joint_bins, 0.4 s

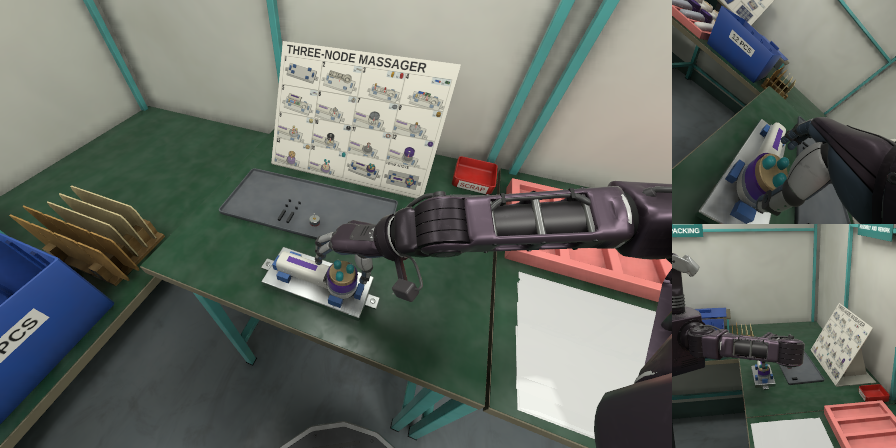R joints 91 58 -107 134 55 -36 35, 397 -55 887, 8 15 -99, 54 83 17, 69, tips 13 -1 105, 20 80 105, 5 80 105, -8 34 55, -18 33 50. Torso joints 599. Base. Camera 128 -12 1317, 65 -8 -76, -12 -99 0

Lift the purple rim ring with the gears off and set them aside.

115 126 128 124 113 131 131 218 128 128 128 128 128 128 128 128 128 128 128 128 128 128 128 128 128 128 128
